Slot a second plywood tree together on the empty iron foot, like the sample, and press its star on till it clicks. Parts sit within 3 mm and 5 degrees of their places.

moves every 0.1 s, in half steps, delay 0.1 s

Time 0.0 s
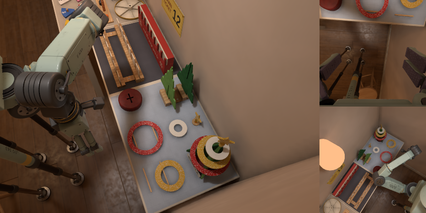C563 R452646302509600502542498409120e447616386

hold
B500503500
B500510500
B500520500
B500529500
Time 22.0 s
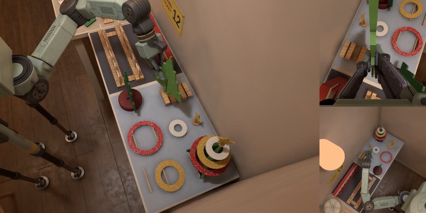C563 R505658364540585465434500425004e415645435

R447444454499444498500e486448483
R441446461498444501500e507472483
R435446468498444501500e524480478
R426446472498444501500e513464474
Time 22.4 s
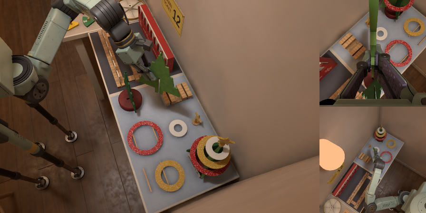C563 R493647356551584483468500405004e415636431

R417448480500444500500e491442470
R409450489501442502500e484438467
R404450497500442503500e477438467
R408454502498446504500e472440468
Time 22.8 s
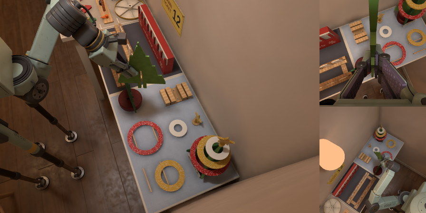C563 R475636353555584504508500400004e412625425

R416458506501452504500e491456470
R436470506501464504500e514480475
R459482507500476503500e518496484
R479492505498486501500e510498493
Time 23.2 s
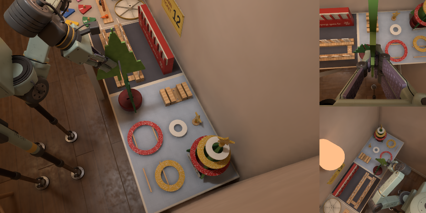C563 R462630354551584518534499406004e412619421

hold
hold
hold
hold
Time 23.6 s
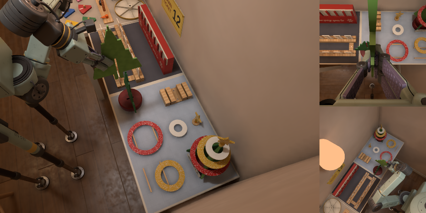C563 R461629354550585519536499407004e412619421

hold
R509498516501498502500
R520498532
R526502540
R523506535
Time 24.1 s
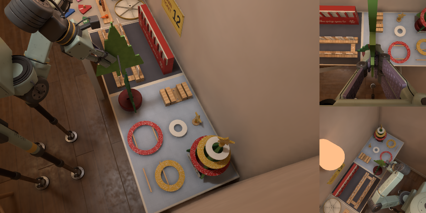C563 R464629359549585519537500407004e412621423

R515516524502500499500
R505526511
R501534502
R500538500
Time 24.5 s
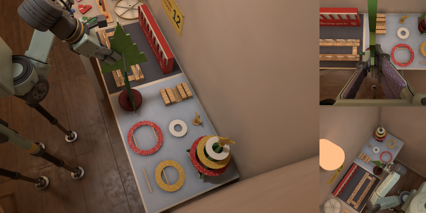C563 R466634362549585520537500407004e411625426

R500556500
R500572500
R500582500
R500576500
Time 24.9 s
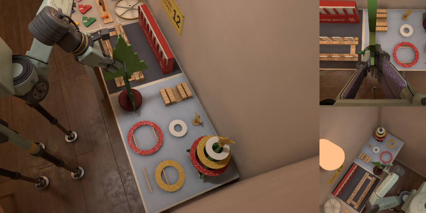C563 R466647362549585520537500407004e411630430

R499562498e506530515
R499544498
R499530498
R498524501
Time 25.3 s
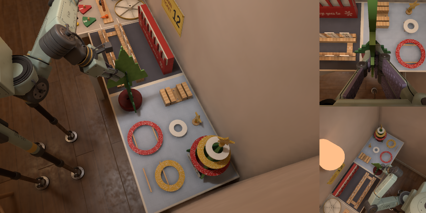C563 R466658362549585520537500407004e412635432

R500520500
R500518500
R500512500
hold
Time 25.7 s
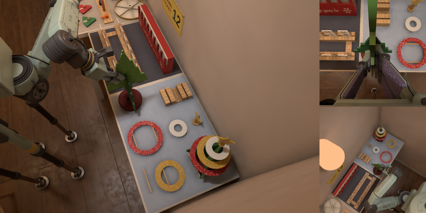C563 R466662362549585520537500407004e412636433

hold
hold
R500520500
R500540500
R500556500
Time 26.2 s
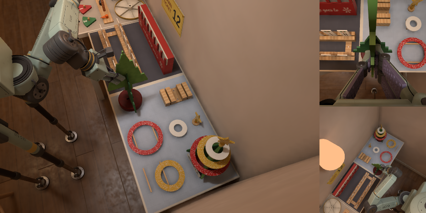C563 R466664362549585520537500407004e412638434

R500558500e505528511
R497558500
R497554500
R500544500
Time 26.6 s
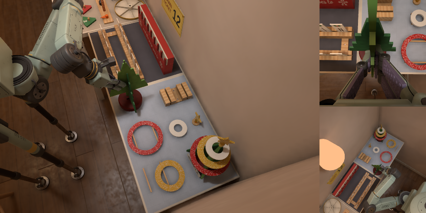C563 R466675362549585520537500407004e412642435

R500532500
R500524500
R500522500
R500526500
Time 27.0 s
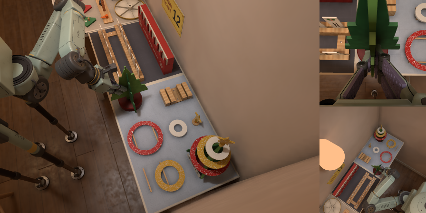C563 R466683362549585520537500407004e413645436

R500526500
R500518500
hold
hold
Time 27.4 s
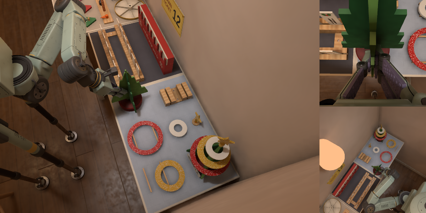C563 R466687362549585520537500407004e413646437

R500502500500500500529
hold
hold
hold
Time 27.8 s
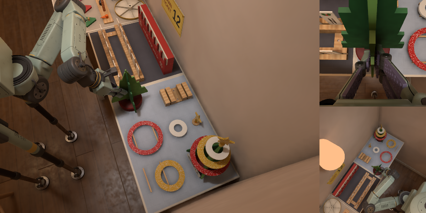C563 R466687362550584520537500407016e413646437

hold
hold
hold
hold
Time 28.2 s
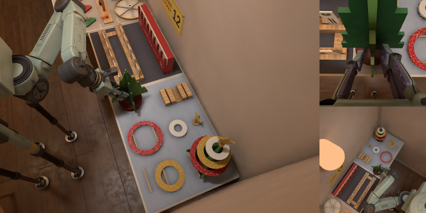C563 R466687362550585520537500407035e413646437

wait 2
R488480494
R475458489
R466438483
R462430478500498500500
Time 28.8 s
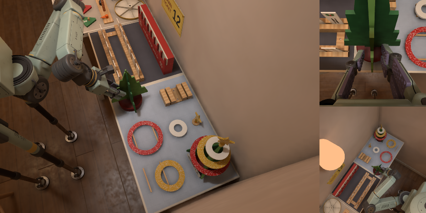C563 R461680360550584520537500407035e412642435

R469430463500496500500e516444464
R481438450500492500500e529434447
R504460430502486499500e541420427
R528484419502482499500e548418409
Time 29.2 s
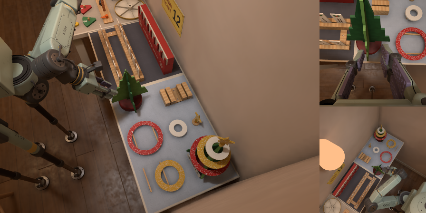C563 R458668350549584523542500409035e417629425

R552508414502480499500e573444399
R566524416499478498500e594482398
R575538419497476500500e609518405
R580544423497476502500e604536408
